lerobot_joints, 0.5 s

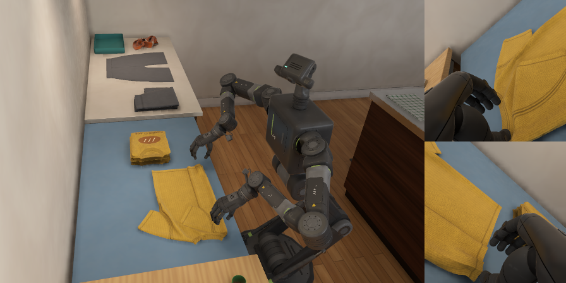R joints 71 70 -97 143 16 -72 87, 364 -226 81, 15 0 -99, 99 2 15, 39, tips 15 20 125, 21 74 126, 4 74 125, -12 74 122, -27 76 109. L joints 61 64 -85 142 17 -78 84, 371 202 84, 15 0 -99, -99 2 -15, 39, tips 15 -20 125, 21 -73 125, 4 -74 125, -12 -74 122, -28 -76 110. Torso joints 277. Base. Camera 730 1217 1153, -23 -80 -55, -97 24 6
{"right_j1.pos": 70.5, "right_j2.pos": 70.3, "right_j3.pos": -97.5, "right_j4.pos": 143.1, "right_j5.pos": 15.6, "right_j6.pos": -72.2, "right_j7.pos": 86.9, "right_grip.pos": 41, "right_thumb_x.pos": 15.0, "right_thumb_y.pos": 19.5, "right_thumb_z.pos": 124.5, "right_index_x.pos": 21.2, "right_index_y.pos": 73.8, "right_index_z.pos": 125.5, "right_middle_x.pos": 4.2, "right_middle_y.pos": 74.0, "right_middle_z.pos": 125.3, "right_ring_x.pos": -12.3, "right_ring_y.pos": 73.9, "right_ring_z.pos": 121.8, "right_little_x.pos": -27.4, "right_little_y.pos": 76.0, "right_little_z.pos": 109.2, "left_j1.pos": 60.5, "left_j2.pos": 64.3, "left_j3.pos": -84.9, "left_j4.pos": 142.3, "left_j5.pos": 17.0, "left_j6.pos": -78.5, "left_j7.pos": 83.7, "left_grip.pos": 41, "left_thumb_x.pos": 15.5, "left_thumb_y.pos": -19.8, "left_thumb_z.pos": 124.5, "left_index_x.pos": 20.8, "left_index_y.pos": -73.3, "left_index_z.pos": 125.2, "left_middle_x.pos": 4.0, "left_middle_y.pos": -74.1, "left_middle_z.pos": 125.2, "left_ring_x.pos": -12.3, "left_ring_y.pos": -74.1, "left_ring_z.pos": 121.8, "left_little_x.pos": -27.6, "left_little_y.pos": -76.4, "left_little_z.pos": 109.6, "t1.pos": 276.7, "forward.pos": 0.0, "left.pos": 0.0, "turn_left.pos": 0.0}

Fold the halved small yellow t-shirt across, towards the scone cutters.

{"right_j1.pos": 79.0, "right_j2.pos": 75.8, "right_j3.pos": -94.9, "right_j4.pos": 138.6, "right_j5.pos": 39.3, "right_j6.pos": -58.4, "right_j7.pos": 62.0, "right_grip.pos": 41, "right_thumb_x.pos": 15.0, "right_thumb_y.pos": 19.9, "right_thumb_z.pos": 124.9, "right_index_x.pos": 21.2, "right_index_y.pos": 73.7, "right_index_z.pos": 125.5, "right_middle_x.pos": 3.5, "right_middle_y.pos": 74.6, "right_middle_z.pos": 125.5, "right_ring_x.pos": -12.3, "right_ring_y.pos": 74.0, "right_ring_z.pos": 121.8, "right_little_x.pos": -27.8, "right_little_y.pos": 75.8, "right_little_z.pos": 108.8, "left_j1.pos": 71.1, "left_j2.pos": 55.4, "left_j3.pos": -79.4, "left_j4.pos": 133.9, "left_j5.pos": 39.9, "left_j6.pos": -77.7, "left_j7.pos": 68.7, "left_grip.pos": 41, "left_thumb_x.pos": 15.3, "left_thumb_y.pos": -19.9, "left_thumb_z.pos": 124.5, "left_index_x.pos": 20.9, "left_index_y.pos": -73.8, "left_index_z.pos": 125.8, "left_middle_x.pos": 4.0, "left_middle_y.pos": -74.3, "left_middle_z.pos": 125.2, "left_ring_x.pos": -12.2, "left_ring_y.pos": -73.8, "left_ring_z.pos": 121.7, "left_little_x.pos": -28.4, "left_little_y.pos": -75.7, "left_little_z.pos": 109.2, "t1.pos": 276.7, "forward.pos": -0.2, "left.pos": -0.3, "turn_left.pos": 0.0}
